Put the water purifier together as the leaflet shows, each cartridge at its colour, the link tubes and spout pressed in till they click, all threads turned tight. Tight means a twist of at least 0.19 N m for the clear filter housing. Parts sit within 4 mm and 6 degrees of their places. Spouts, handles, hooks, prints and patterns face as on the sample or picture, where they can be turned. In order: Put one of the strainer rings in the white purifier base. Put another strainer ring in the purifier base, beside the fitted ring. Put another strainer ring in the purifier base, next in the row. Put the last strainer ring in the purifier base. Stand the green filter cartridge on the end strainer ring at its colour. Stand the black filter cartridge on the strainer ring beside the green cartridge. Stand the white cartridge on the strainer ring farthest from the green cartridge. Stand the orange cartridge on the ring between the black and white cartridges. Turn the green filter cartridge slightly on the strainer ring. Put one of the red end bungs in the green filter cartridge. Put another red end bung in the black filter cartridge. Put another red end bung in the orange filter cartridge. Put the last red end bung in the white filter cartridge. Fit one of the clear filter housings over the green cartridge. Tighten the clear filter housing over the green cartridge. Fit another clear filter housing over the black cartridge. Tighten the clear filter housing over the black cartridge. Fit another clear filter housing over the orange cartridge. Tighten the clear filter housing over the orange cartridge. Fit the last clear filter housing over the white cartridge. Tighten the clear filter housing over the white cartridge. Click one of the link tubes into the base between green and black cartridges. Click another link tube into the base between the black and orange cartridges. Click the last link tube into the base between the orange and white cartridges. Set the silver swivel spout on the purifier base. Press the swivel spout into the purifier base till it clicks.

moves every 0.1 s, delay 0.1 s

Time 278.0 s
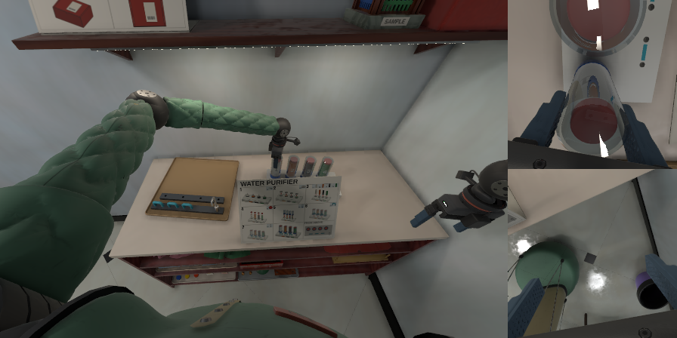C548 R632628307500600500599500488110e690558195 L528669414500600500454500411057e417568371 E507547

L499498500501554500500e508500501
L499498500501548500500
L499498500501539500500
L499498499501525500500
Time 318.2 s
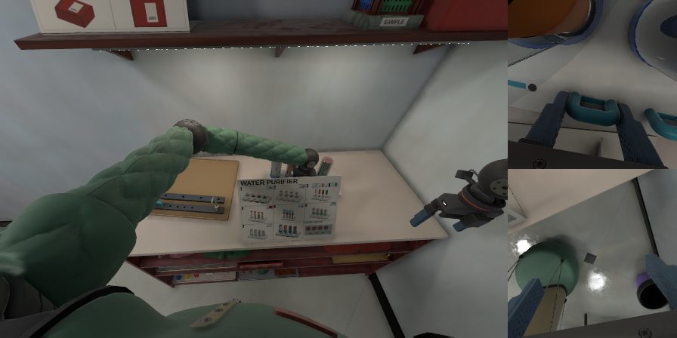C548 R632628308500600500599500488110e690558198 L558693392500600500600500494051e443592369 E507547

L498504499
L498498499
L498496499
hold
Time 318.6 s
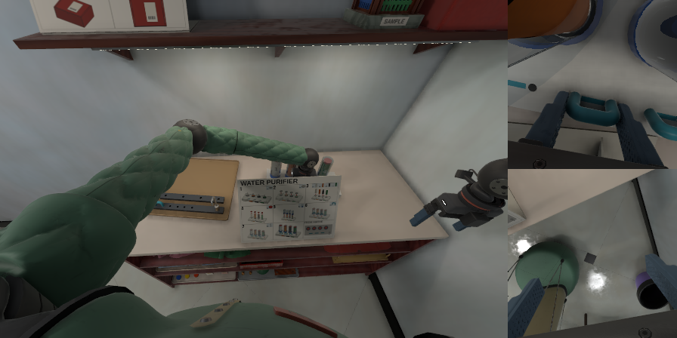C548 R632628308500600500599500488110e690558197 L558693391500600499600500494051e441591368 E507547

hold
hold
L499497498500500500500
hold
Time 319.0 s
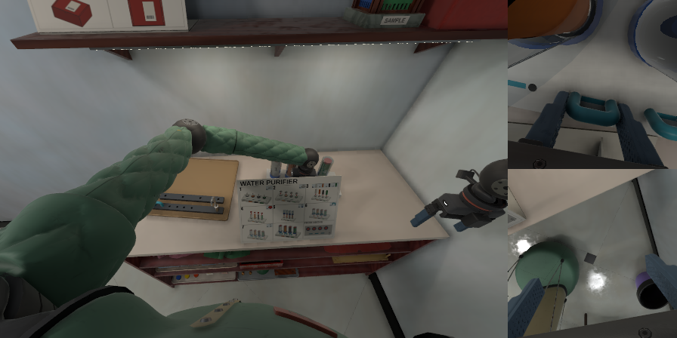C548 R632628307500600500599500488110e689558196 L558693391500600500600500494051e441591368 E507547

hold
hold
L498497498500500500518
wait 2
L499498499
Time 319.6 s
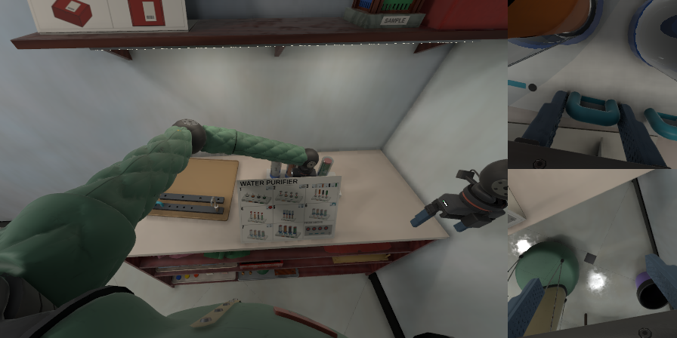C548 R632628307500600500599500488110e689558195 L558692391500600500600500494069e441591368 E507547

hold
hold
hold
hold
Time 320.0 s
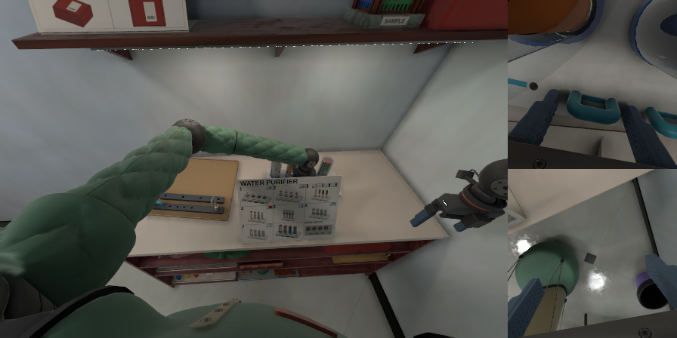C548 R632628308500600500599500488110e690558196 L558693391500600499600500494069e441591368 E507547

hold
L498486500
L498474501500499501500
L500467504500496501500
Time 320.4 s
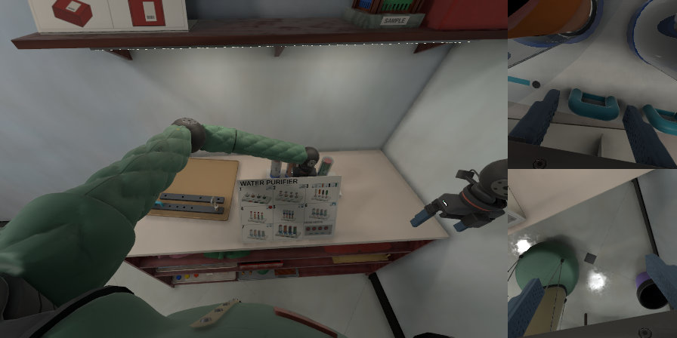C548 R632628307500600500599500488110e689558196 L557687391499600499600501494069e440589369 E507547

L501466507500493500500e505485504
L500464509500492500500e504483504
L499461509500494500500e502483504
L497459505500496500500e500482504
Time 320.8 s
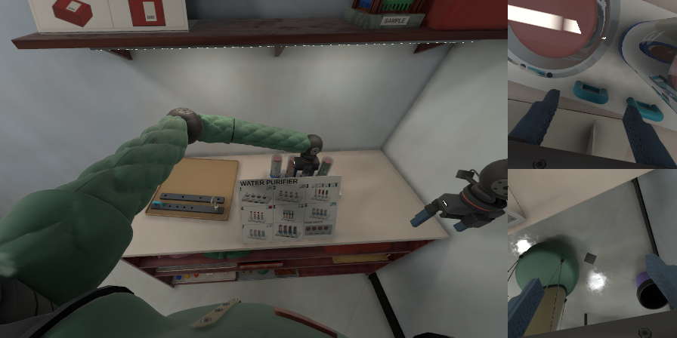C548 R632628307500600500599500488110e689558196 L558672395499600499600501504069e439581371 E507547

L493456502500497500500e496481504
L490451499e493477504
L486449496500499500500e487477503
L474458494500500500500e478480502
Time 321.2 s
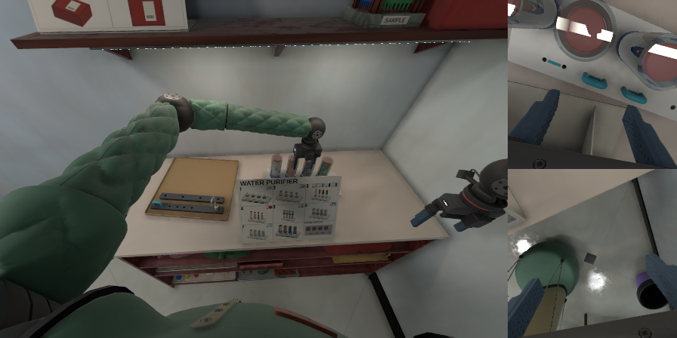C548 R632628307500600500599500488110e689558196 L554653395499600500600501507069e432570372 E507547

L459470492499501500500e465484500
L449486491499502500500
L445497491500502500500
L444506491500502500500
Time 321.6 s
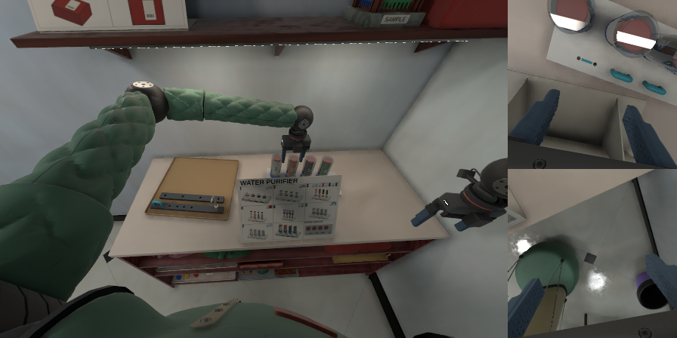C548 R632627307500600500599500488110e690559196 L535644392499600500600501505069e412564371 E507547

L445509491e455503489
L446510491500501500500e458501488
L446510491500502500500e458502486
L445511490e458503484
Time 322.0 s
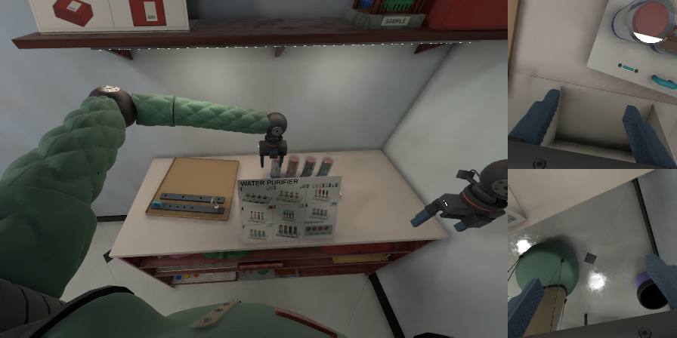C548 R633628307500600500599500488110e690559195 L512650388500600500600500503069e391565365 E507547

L444509491500501500500
L445509491500502500500
L445511491
L445510492500501500500e461500477
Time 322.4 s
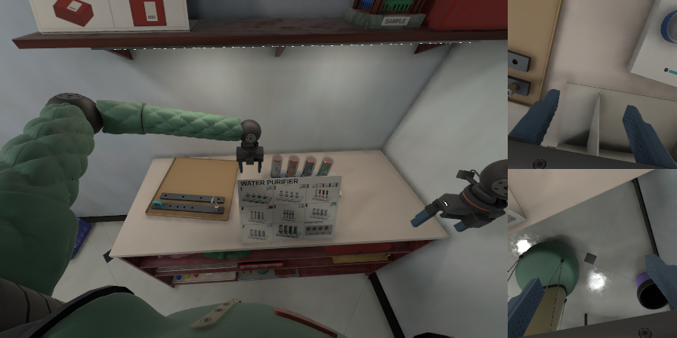C548 R633628308500600500599500488110e690559196 L489655385500600500600500501069e370566355 E507547

L445510491500502500500
L445509491
L446510491500501501500
L446510491500502501500e465499471
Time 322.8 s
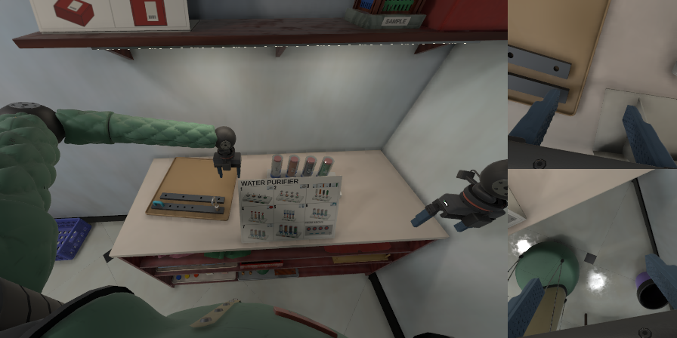C548 R633628308500600500599500488110e691559196 L465659382500600500600500498069e352566342 E507547

L445510491e465497469
L444510491500501500500e467499467
L445510491500502500500e467499465
L444510491e470498465
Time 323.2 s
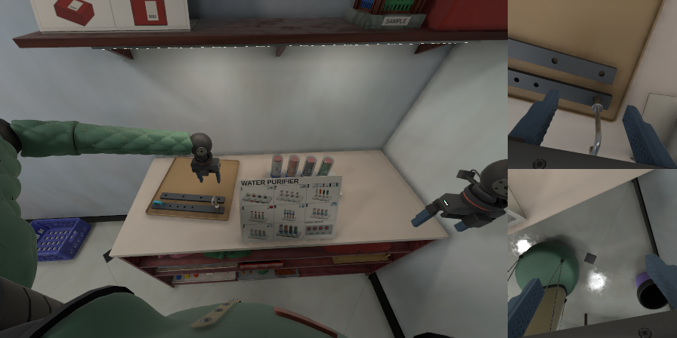C548 R633628308500600500599500488110e691559196 L442664378500600500600500496069e335564326 E507547

L446510491500501500500e473497466
L446510492500502500500
L445510492
L446510491500501500500
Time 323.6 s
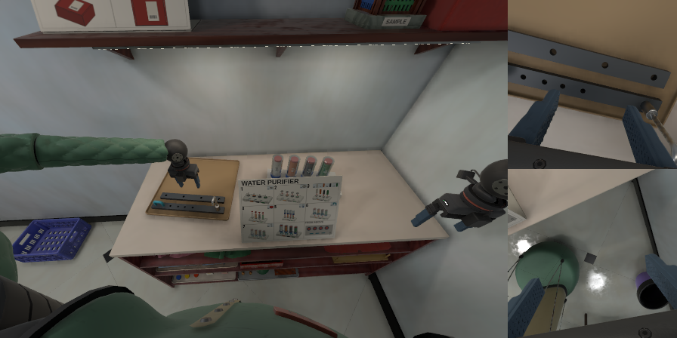C548 R634628308500600500599500488110e691559196 L419669375500600500600500493069e323563309 E507547

L445510491500501500500
L445510491500502500500e483496467
L445511491e485495469
L448514492500502500500e488497473
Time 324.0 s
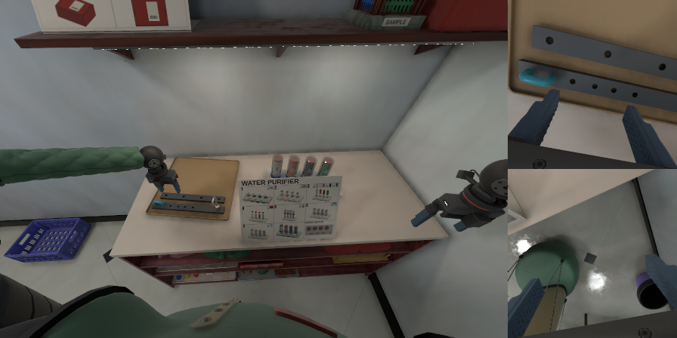C548 R634628308500600500599500488110e692559197 L396674372500600500600500491069e315562293 E507547

L451519492e490500476
L465522494500501500500e496503489
L477524496500501501500e500503500
L491516498
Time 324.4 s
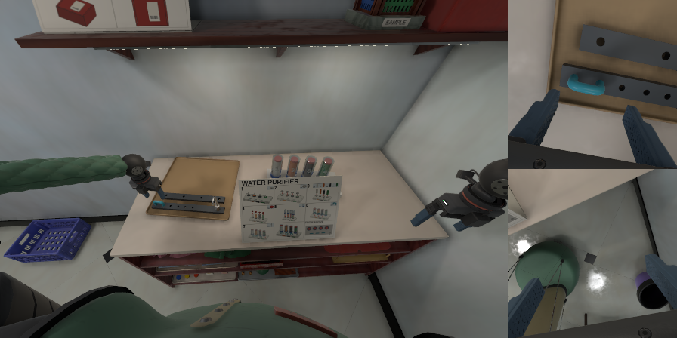C548 R634628309500600500599500488110e692559197 L380684369500600500599500489069e312562286 E507547

hold
hold
hold
hold
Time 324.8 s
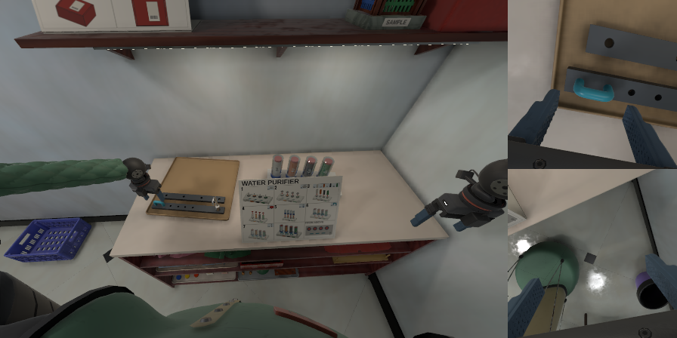C548 R634628308500600500599500488110e692559197 L379685369500600500599500489069e312562286 E507547

hold
hold
hold
L501499499
L501499499
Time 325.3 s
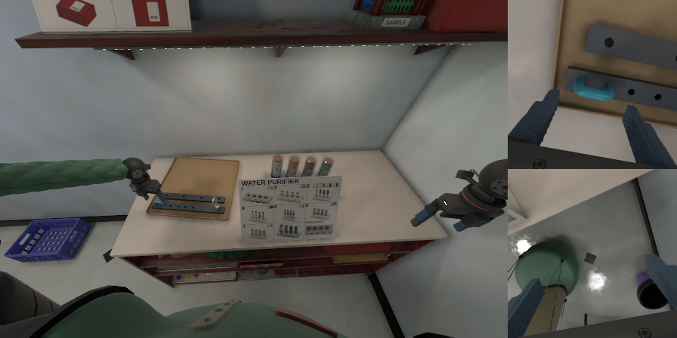C548 R634628308500600500599500488110e692559197 L379685369500600500599500489069e312562286 E507547

hold
hold
L500507499
L500516499
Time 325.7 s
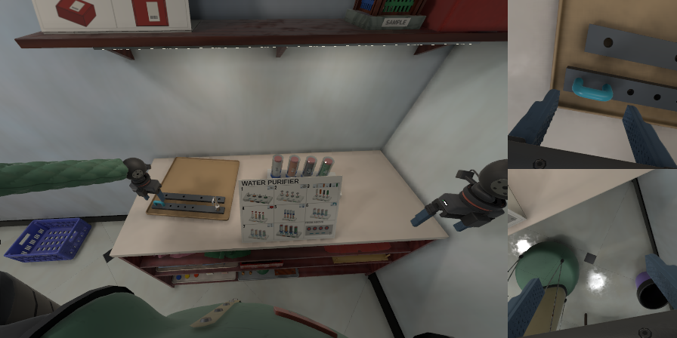C548 R634628308500600500599500488110e692559197 L379686369500600500599500489069e312563287 E507547

L500521499
L500521500
L500517499
L500512499
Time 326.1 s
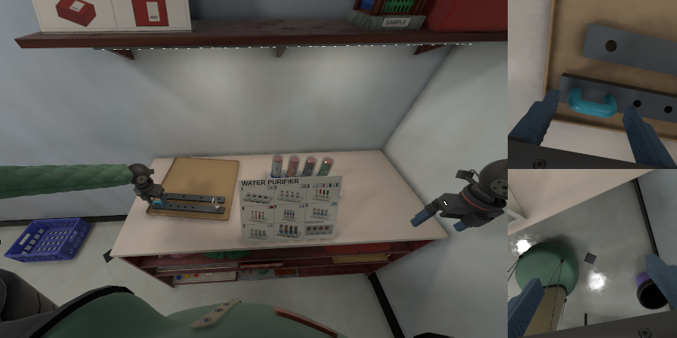C548 R634628308500600500599500488110e692558197 L379696369500600499599500489069e314566291 E507547

L500505499
hold
hold
hold
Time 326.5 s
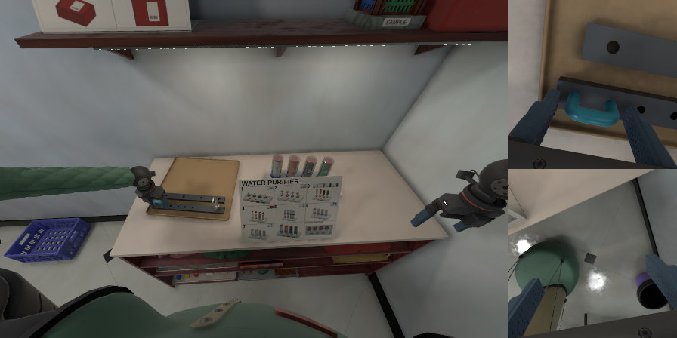C548 R634628308500600500599500488110e692559197 L379697369500600500599500489069e315567292 E507547

L500499499500500500470
hold
hold
hold
hold
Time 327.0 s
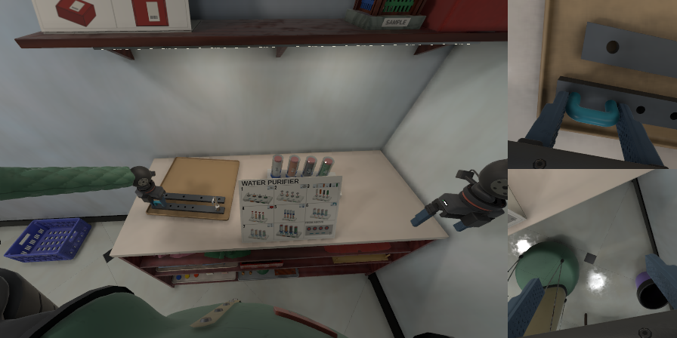C548 R634628308500600500599500488110e692559197 L379697369500600500599500489051e315567292 E507547

hold
L500489499
L501479499
L510468501500499500500
L522462503
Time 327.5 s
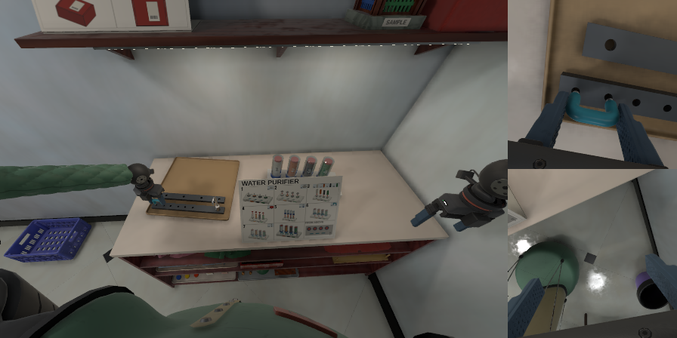C548 R634628308500600500599500488110e692559197 L381690369500600500599500489051e313565289 E507547

L535464505500498500500e506493516
L546471506500497500500
L552478509
L553484508500498500500
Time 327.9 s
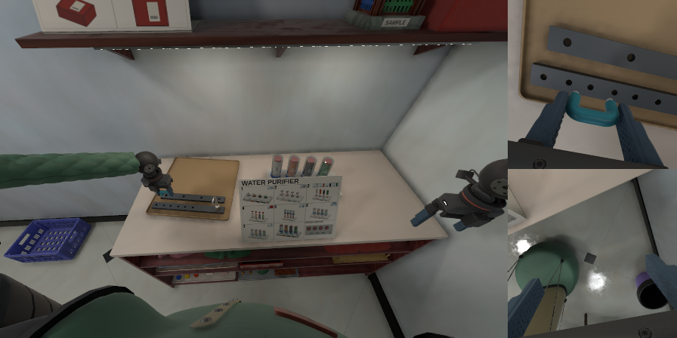C548 R634628309500600500599500488110e692558197 L399677373499600500600501492051e317563297 E507547

L554486508
L554486507500498499500e524504541
L552486507e526500542
L553486507500499500500
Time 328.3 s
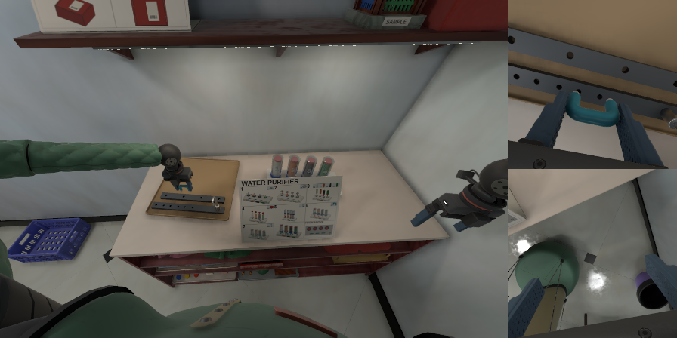C548 R634628308500600500599500488110e691559196 L422671376500600500600500495051e326564313 E507547

L554486507500498500500
L554487508
L554487509500498499500e536504541
L552487508e538501540
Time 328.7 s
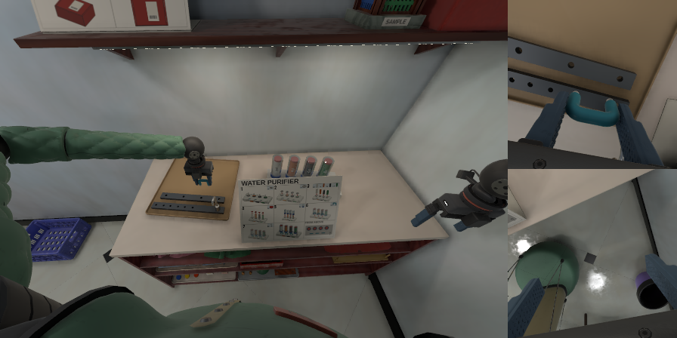C548 R633628308500600500599500488110e691559196 L445666380500600499600500498051e339566330 E507547

L553486507500498500500e539500539
L552486507e541502537
L552486508500499499500e543502535
L552486508500498499500
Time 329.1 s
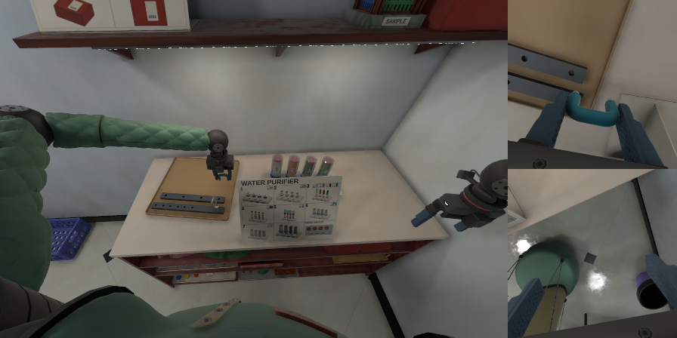C548 R633628308500600500599500488110e691559196 L469660383500600499600500500051e355566345 E507547

L552486508
L552487507500498500500
L552487507e550500529
L552486508500498500500e551498527
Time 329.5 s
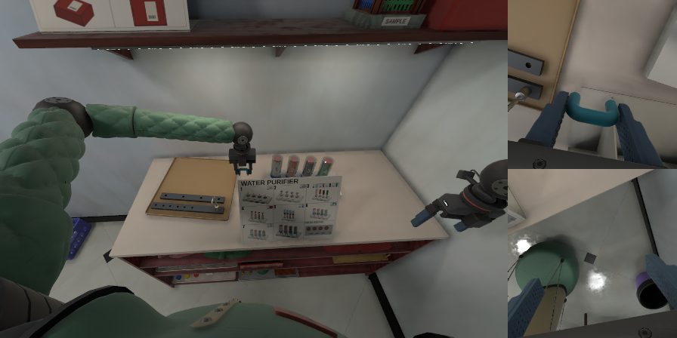C548 R633628308500600500599500488110e691559196 L492655387499600499600501503051e374566357 E507547

L552485508e551499524
L553486508501499499500e550501521
L552487508501498499500e552502519
L552489508e553504517
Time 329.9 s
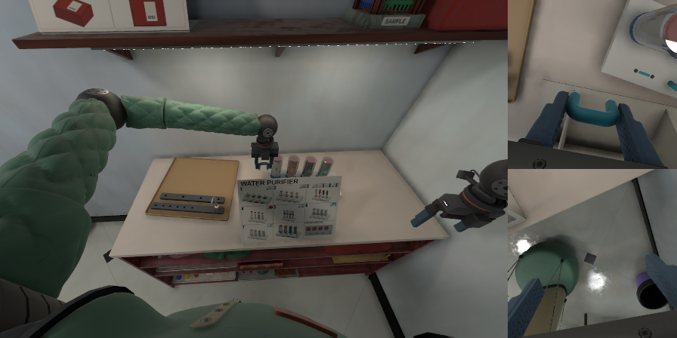C548 R633628307500600500599500488110e690559196 L515650391500600499600501506051e394565366 E507547

L550498509500498500500e556507515
L546511509500498500500e552513511
L533526507e541519506
L516536505e528523502
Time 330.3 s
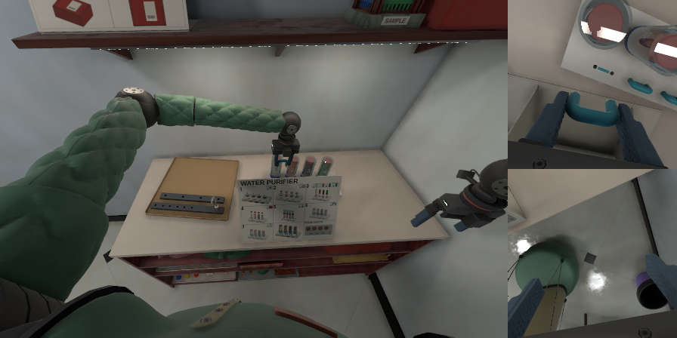C548 R632628307500600500599500488110e690558196 L534654395499600498600501508051e413569371 E507547

L506539503e519526499
L504537501e517526498
L503534496500502499500e516522498
L502532492500503500500
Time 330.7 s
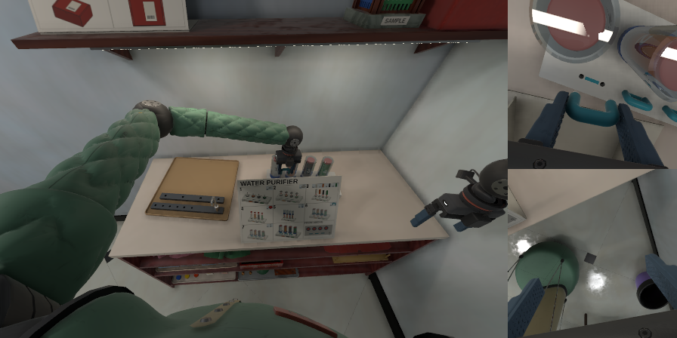C548 R632628307500600500599500488110e690558196 L537671395500600498600500507051e419579370 E507547

L500528491501505500500
L499526492501507500500
L498524495500508500500
L498521498500508500500
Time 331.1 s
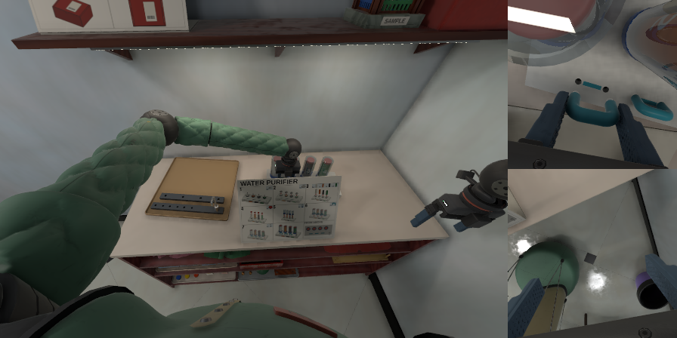C548 R632628307500600500599500488110e690559196 L537684393499600499600501497051e420585369 E507547

L498512499e508507499
Le506503500
hold
hold
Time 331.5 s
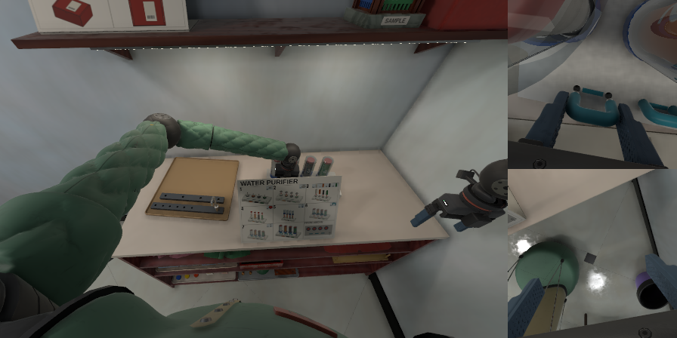C548 R632628307500600500599500488110e690559196 L537687392499600499600501493051e421586368 E507547

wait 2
L498499500
hold
L498498499
hold
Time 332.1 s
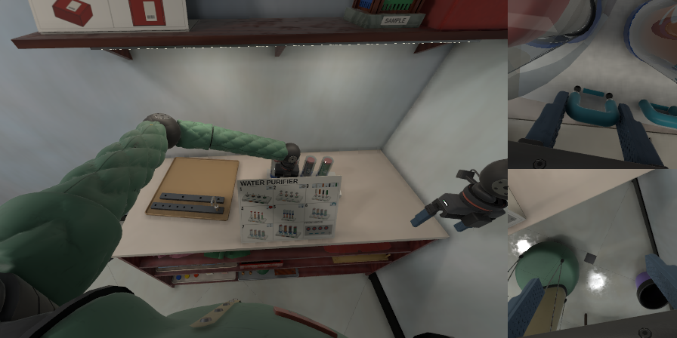C548 R632628307500600500599500488110e690558196 L537687392499600499600501493051e421586368 E507547

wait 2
L499504499
L499508500
L499509499
L500506499501500500500
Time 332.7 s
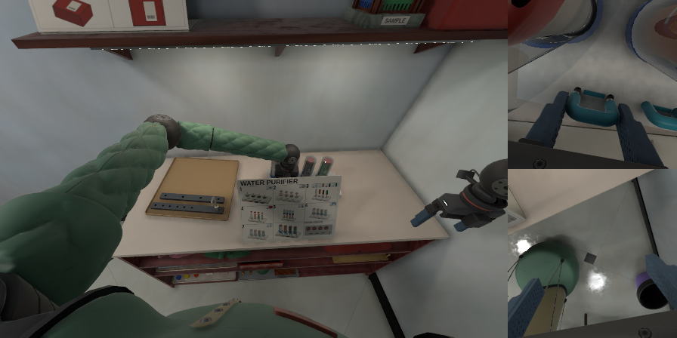C548 R632628307500600500599500488110e690559196 L537689393499600499600501493051e421588368 E507547

L500503499
hold
hold
hold
L498502499
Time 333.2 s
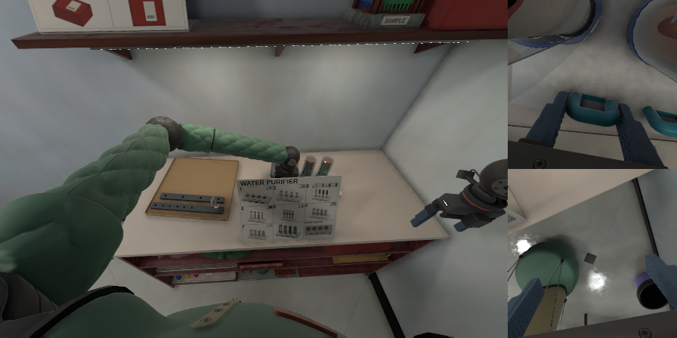C548 R632628307500600500599500488110e690559196 L537691393499600500600501493051e422589368 E507547

L499505499
L499506499e510504500
L499506499
L498510499
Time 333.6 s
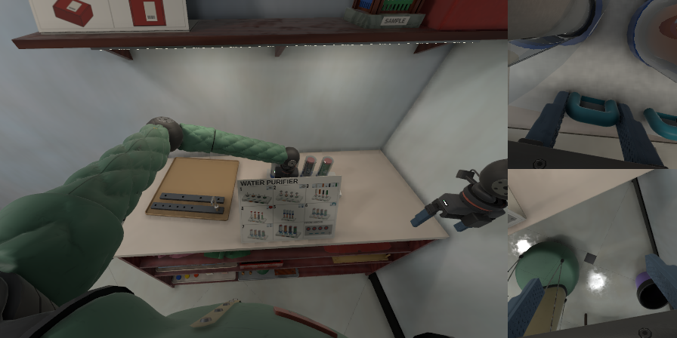C548 R632628308500600500599500488110e690559196 L537692393499600500600501493051e423589368 E507547

L498512499
L498512499
hold
hold
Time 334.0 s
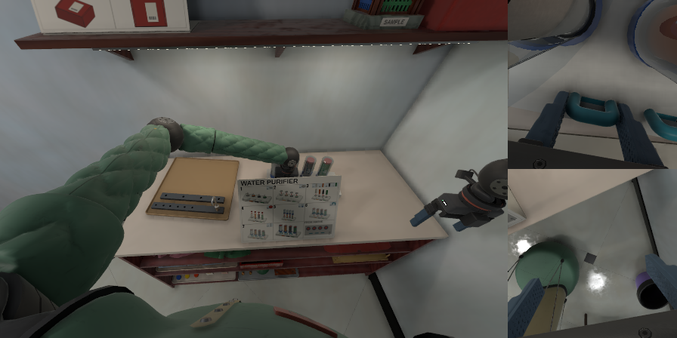C548 R633628308500600500599500488110e690558198 L537693394499600500600501493051e423590369 E507547

L498504499
L498498499
L498497498
hold
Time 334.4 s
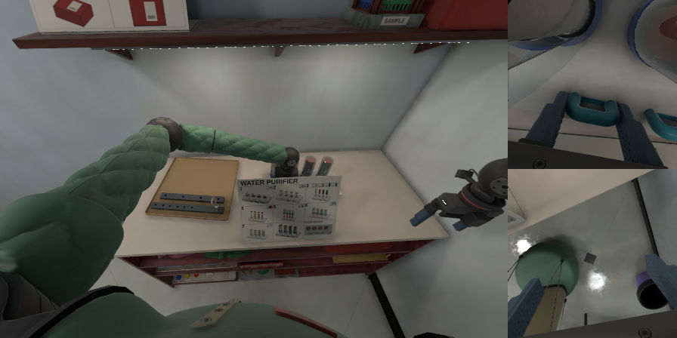C548 R632628308500600500599500488110e690558196 L537692393499600500600501493051e422589368 E507547

hold
hold
L499497498500500500500
hold
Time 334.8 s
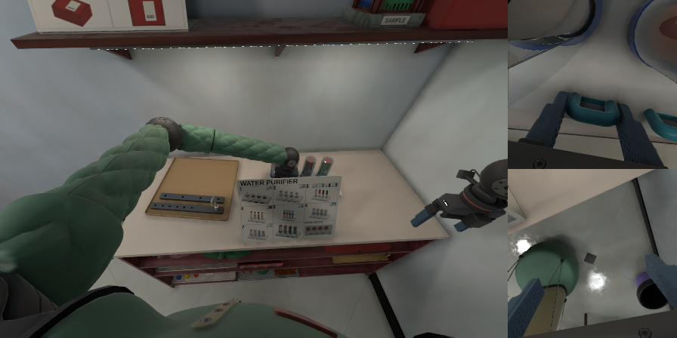C548 R632628307500600500599500488110e690559195 L537692392500600500600500493051e422589367 E507547

hold
hold
L499498498500500500513
hold
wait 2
